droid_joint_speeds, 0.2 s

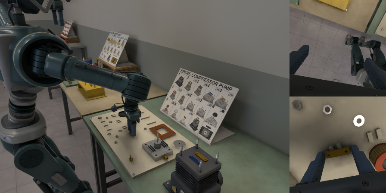R joints 71 46 -106 104 -111 66 80, 394 -204 20, -1 0 -100, 27 96 -1, 53. L joints 20 136 2 105 139 -100 12, 283 396 512, 0 0 -100, 0 -100 0, 110. Torso joints 437. Base. Camera -95 -960 605, 55 73 -40, 80 -60 0

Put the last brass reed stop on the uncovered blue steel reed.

[0.00, 0.01, 0.00, 0.01, 0.00, 0.00, 0.00, 0.54, 0.00, 0.00, 0.00, 0.00, 0.00, 0.00, 0.00, 0.00, 0.000, 0.000, 0.000, 0.00]
